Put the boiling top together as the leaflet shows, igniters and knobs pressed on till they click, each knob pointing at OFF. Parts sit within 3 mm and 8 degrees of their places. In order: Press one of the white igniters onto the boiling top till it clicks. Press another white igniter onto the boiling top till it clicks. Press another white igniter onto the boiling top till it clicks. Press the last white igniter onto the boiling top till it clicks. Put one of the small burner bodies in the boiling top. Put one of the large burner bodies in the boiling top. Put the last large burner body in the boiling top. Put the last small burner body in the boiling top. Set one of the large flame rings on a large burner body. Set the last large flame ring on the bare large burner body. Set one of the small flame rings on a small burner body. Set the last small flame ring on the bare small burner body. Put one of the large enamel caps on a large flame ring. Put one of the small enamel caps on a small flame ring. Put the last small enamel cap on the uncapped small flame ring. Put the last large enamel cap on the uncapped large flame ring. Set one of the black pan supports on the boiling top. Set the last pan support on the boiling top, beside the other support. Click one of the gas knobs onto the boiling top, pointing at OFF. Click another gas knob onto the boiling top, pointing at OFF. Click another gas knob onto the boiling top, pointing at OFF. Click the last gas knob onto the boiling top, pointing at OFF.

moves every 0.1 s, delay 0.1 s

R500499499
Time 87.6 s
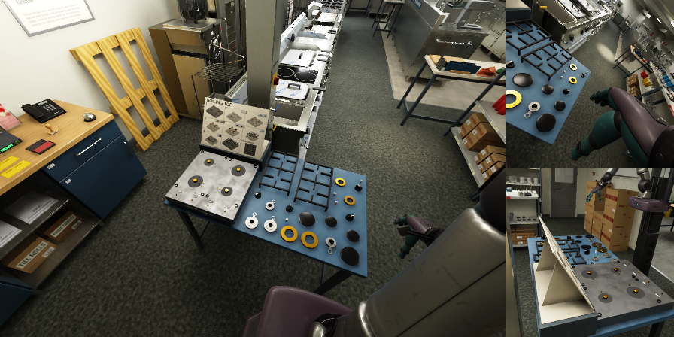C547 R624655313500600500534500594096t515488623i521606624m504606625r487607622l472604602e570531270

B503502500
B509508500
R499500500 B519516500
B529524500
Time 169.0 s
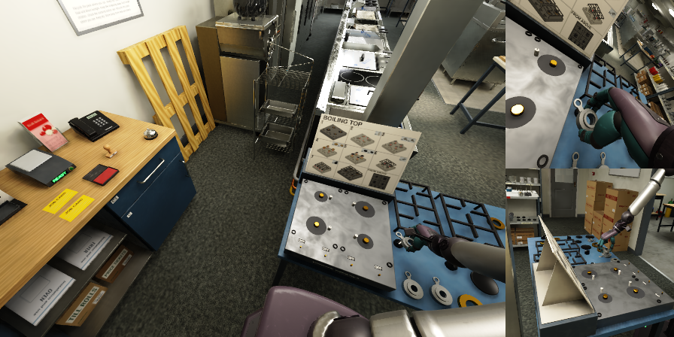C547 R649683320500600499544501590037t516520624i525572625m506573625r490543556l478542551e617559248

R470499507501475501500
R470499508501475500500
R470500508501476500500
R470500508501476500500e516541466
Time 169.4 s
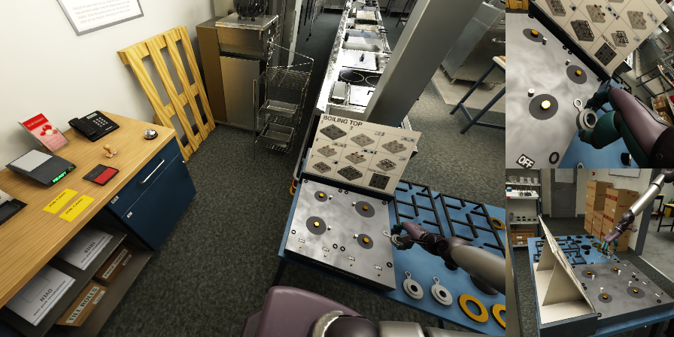C547 R640683323500600500516500599037t516520624i525572625m506573625r490543556l478542551e624570234

R470500507500476500500
R470501507500475500500
R465503509500476500500
R461506510500478501500
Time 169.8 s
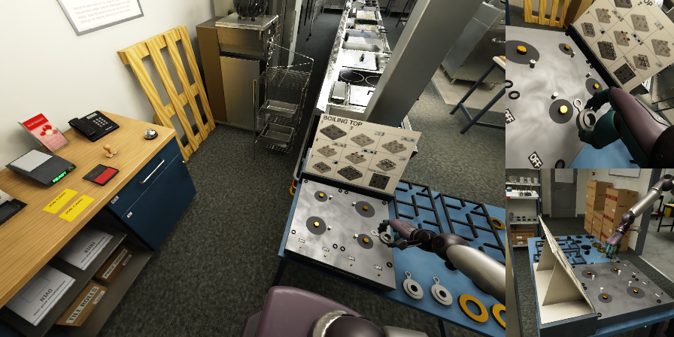C547 R630683326501600500487500599037t516520624i525572625m506573625r490543556l478542551e628582226

R466512508500484501500
R476516506
R488514502
hold
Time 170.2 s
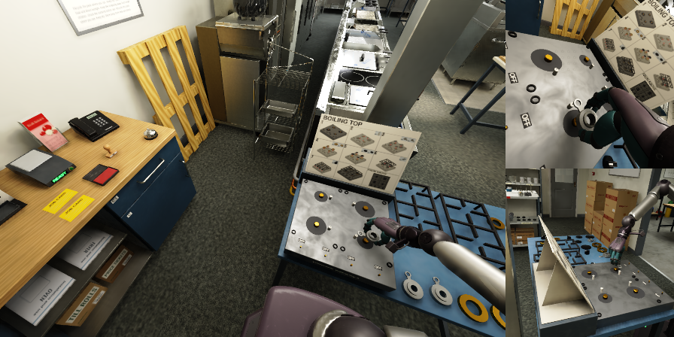C547 R621688328500600500474500596037t516520624i525572625m506573625r490543556l478542551e630588229

R498502499
hold
hold
R498503499
R497506499
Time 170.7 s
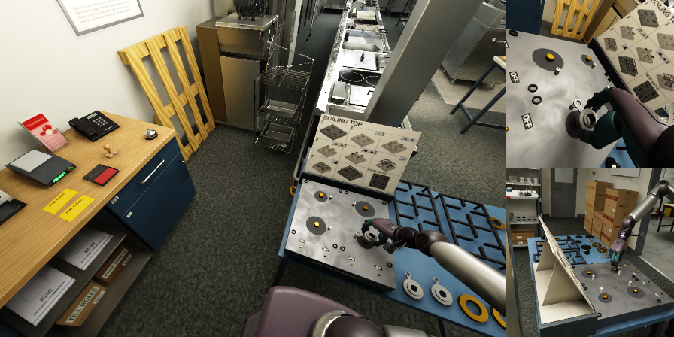C547 R620689328500600500474500596037t516520624i525572625m506573625r490543556l478542551e631588229

hold
hold
R499500499
hold
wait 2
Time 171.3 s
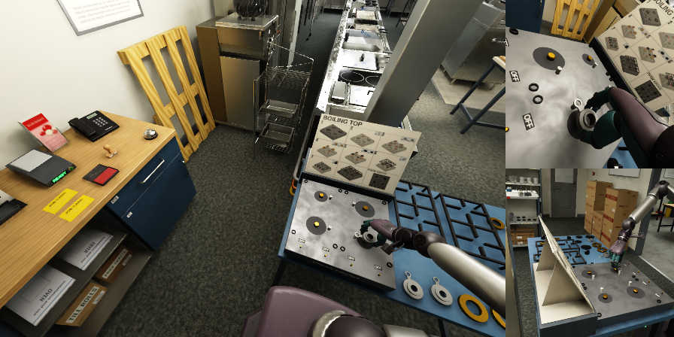C547 R620690328500600500474500596037t516520624i525572625m506573625r490543556l478542551e631588230

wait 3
R499500500
hold
R499502500
R499503500
R499505500
R499506500
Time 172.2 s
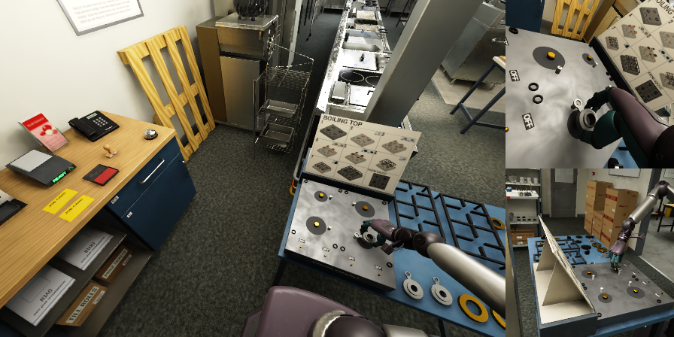C547 R620691328500600500474500596037t516520624i525572625m506573625r490543556l478542551e631589230

R499506499
R499506499
R499505499
R499506500
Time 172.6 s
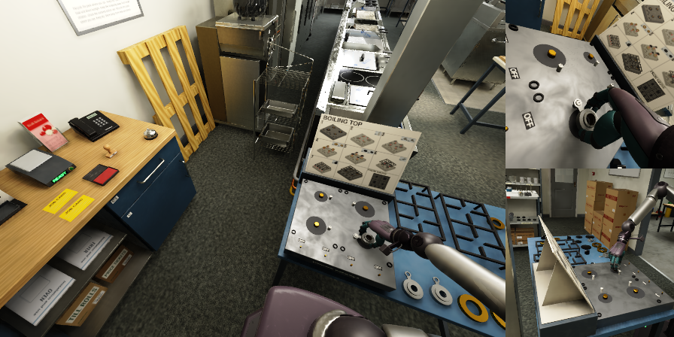C547 R620694328500600500474500596037t516520624i525572625m506573625r490543556l478542551e632591231

R499506500
R499506499
R499506499
R499506499
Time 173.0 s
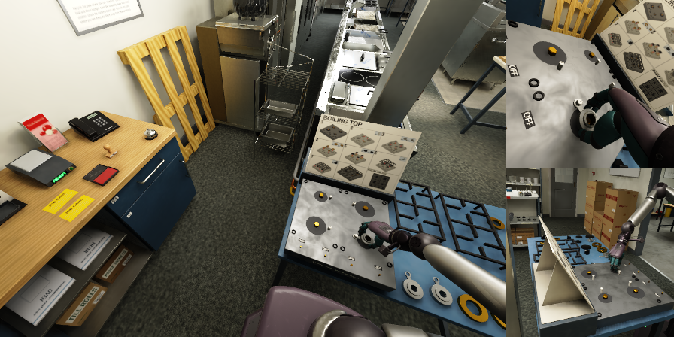C547 R620696328500600500474500596037t516520624i525572625m506573625r490543556l478542551e632592232

R499505500
hold
hold
hold
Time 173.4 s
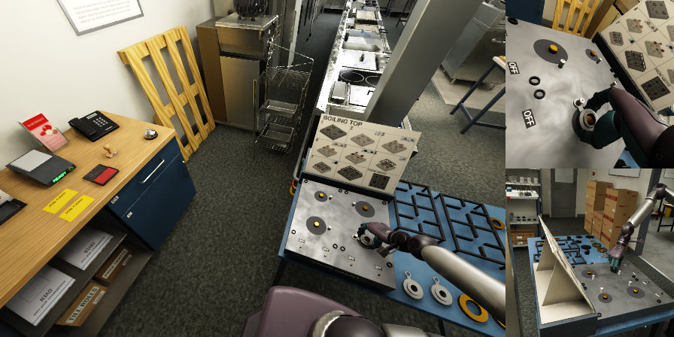C547 R620697328500600500474500596039t516519624i524572626m506574625r490543556l478542551e632593232

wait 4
R499500499t501513498i498493499m500494499
Rt500499500i500499500m500499500
R499499499t500498500i500502500m500502500
R500498499t500496500i500504500m500504500
R501491498t500491500i500512500m500511500r500499502l500499501
R504482496t500480500i500522500m500521500r500497503l501498505
R516475486t500484500i499517500m500516500r500498506l500499503e494498471
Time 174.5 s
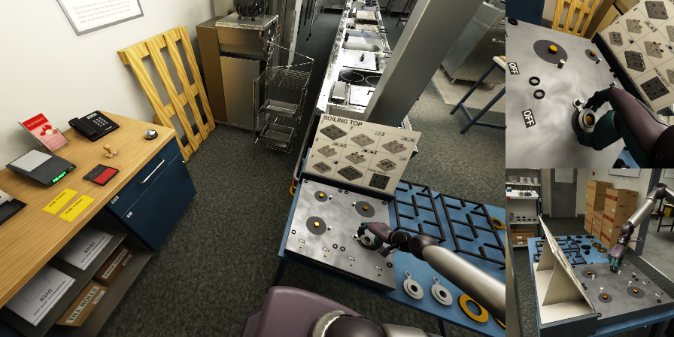C547 R620695328500600500474500596062t515508625i525585626m506586626r490541558l478541553e632591231

R530474475i499509499r500499504l501498503e492507455
R543479465501499500500t500498500m500501500l501498503
R550485460501498500500r500500502
R553491458500498500500r500500502l500500502
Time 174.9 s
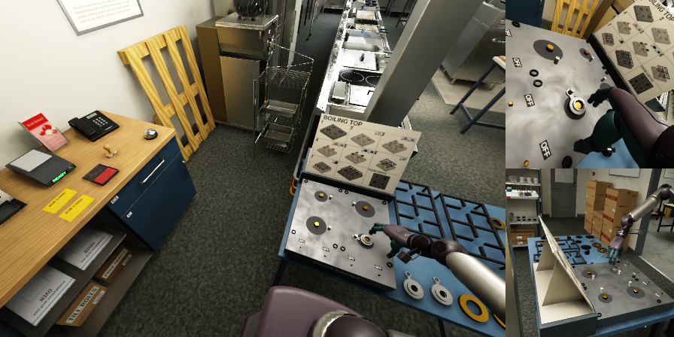C547 R633688319500600500473500596080t515499625i524594625m506594625r490540562l479538557e629596216

R554494458500498500500r500500502
R554497458500498500500r500500502l500500501e492523474
R554500458500497500500r500500502l500500502e493523479
R553502457e495522485
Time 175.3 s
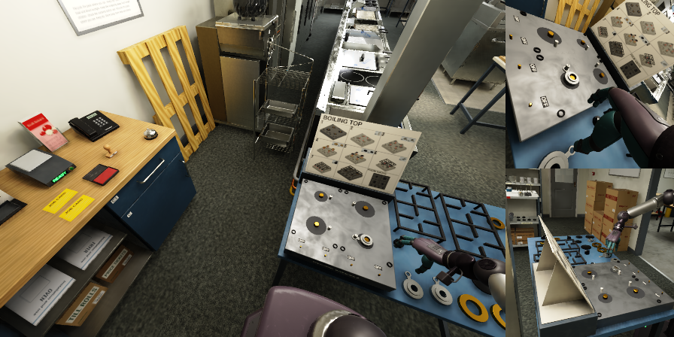C547 R652686305500600501470499595080t515499625i524594625m506594626r490540565l479538559e626603206

R553505458499497500500e498521493
R552510458r500500501
R551516460499498500500
R545526465500498500500
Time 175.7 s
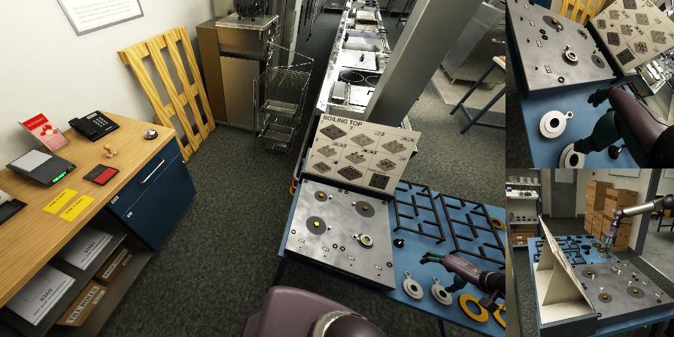C547 R670689291500600500468500595080t515499625i524594625m506594626r490540566l479539560e626611204

R537535471
R523537481
R511532490e502523509
R503520497e500516504
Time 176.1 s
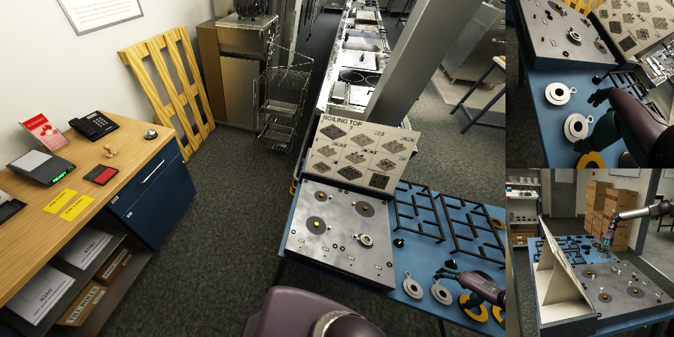C547 R680701283499600501466499594080t515499625i524594625m506594626r490540566l479539560e627620208

Re500508502
R499503500
hold
hold
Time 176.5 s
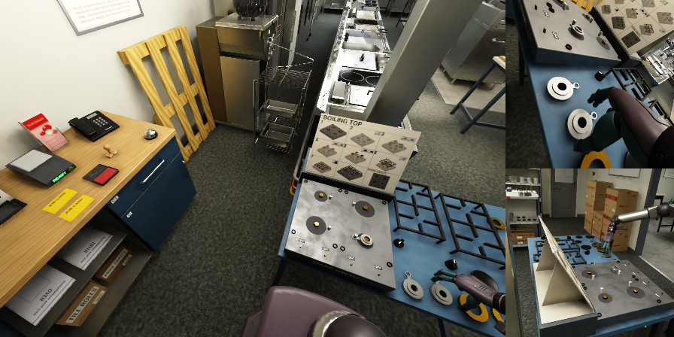C547 R680704283500600500466500594080t515499625i524594625m506594626r490540566l479539560e627622208

R499503500
R499508500
R499515500
R500518500
R500518500
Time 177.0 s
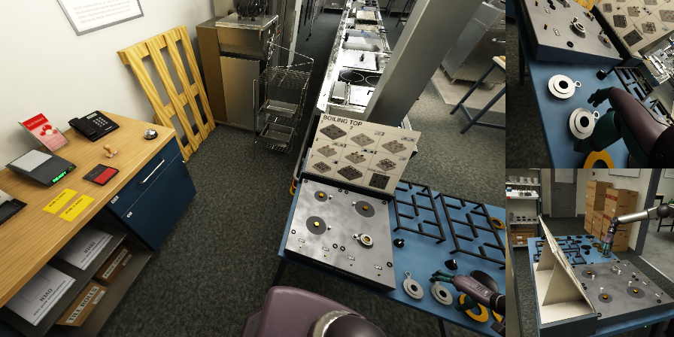C547 R680708283499600500466499594080t515499625i524594625m506594626r490540566l479539560e627624209

R500515500500500499500
R499510500
hold
hold
